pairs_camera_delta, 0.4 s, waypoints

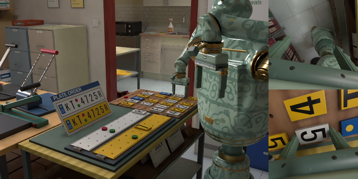R 302 36 1976, -1 96 27, -84 -15 52, 75. L 243 -2 965, 1 96 28, -39 -26 89, 110. Base. Camera 629, -1 -96 -28

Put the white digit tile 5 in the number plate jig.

R: position x=-8 y=-21 z=-10 rotation rx=+0.1 ry=+0.1 rz=+0.0 grip=-10 | L: position x=+0 y=+0 z=+0 | base forward=+0 left=+0 turn_left=+0.0
